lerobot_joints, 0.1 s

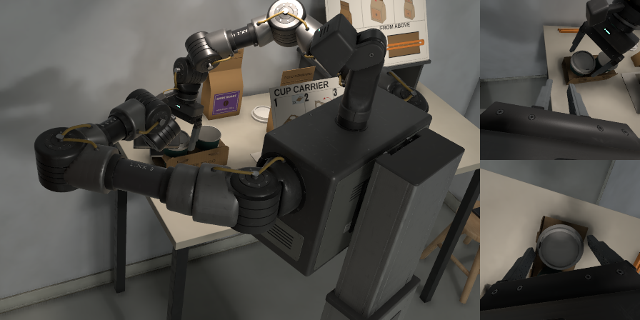R joints 104 3 -125 74 -48 28 -113, 596 -32 102, -4 20 -98, 98 19 0, 102. L joints 88 37 -87 128 -62 -35 -45, 535 104 178, 57 -42 -71, -59 -81 0, 30. Torso joints 688. Base. Camera -492 1005 1191, 50 -62 -60, -71 -70 12
{"right_j1.pos": 104.5, "right_j2.pos": 2.6, "right_j3.pos": -125.5, "right_j4.pos": 74.0, "right_j5.pos": -47.7, "right_j6.pos": 28.2, "right_j7.pos": -112.7, "right_grip.pos": 93, "left_j1.pos": 87.8, "left_j2.pos": 36.9, "left_j3.pos": -87.0, "left_j4.pos": 128.0, "left_j5.pos": -62.3, "left_j6.pos": -35.4, "left_j7.pos": -45.0, "left_grip.pos": 27, "t1.pos": 688.4, "forward.pos": 0.0, "left.pos": 0.0, "turn_left.pos": 0.0}

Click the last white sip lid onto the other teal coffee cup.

{"right_j1.pos": 105.0, "right_j2.pos": 2.7, "right_j3.pos": -125.3, "right_j4.pos": 74.2, "right_j5.pos": -48.0, "right_j6.pos": 28.5, "right_j7.pos": -112.6, "right_grip.pos": 93, "left_j1.pos": 87.8, "left_j2.pos": 36.9, "left_j3.pos": -87.0, "left_j4.pos": 128.1, "left_j5.pos": -62.3, "left_j6.pos": -35.4, "left_j7.pos": -45.0, "left_grip.pos": 27, "t1.pos": 688.4, "forward.pos": 0.0, "left.pos": 0.0, "turn_left.pos": 0.0}
